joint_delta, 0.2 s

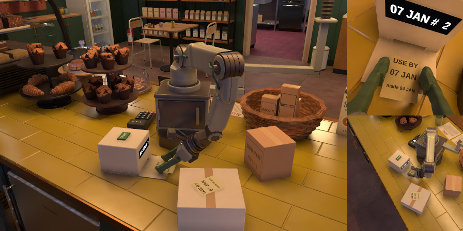R joints -28 77 128 -81 41 32, 221 -43 23, -7 -77 -64, -100 8 1, 54. Camera 1074 152 614, -89 -16 -43, -16 99 -3

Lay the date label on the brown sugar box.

R490500492516495489499
